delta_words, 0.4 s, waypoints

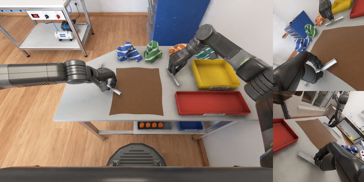R 210 511 440, 0 100 0, -96 0 -28, 0, tips 15 42 124, 24 50 125, 6 50 125, -10 42 60, -22 40 55. L -133 509 345, -1 100 0, -57 -1 -82, 11, tips 15 -33 124, 24 -59 125, 7 -59 125, -10 -43 56, -22 -42 51. Base. Head 0 55. Camera 553, 0 85 53, 100 0 0

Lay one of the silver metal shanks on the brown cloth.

R right 1 open 1t500503499i500498500m500498499r500500500l500500500 L right 79 down 10 near 10 ccw 25 close 11t504478491i497512496m499510495r500501501l501500500 B500500500 E500500
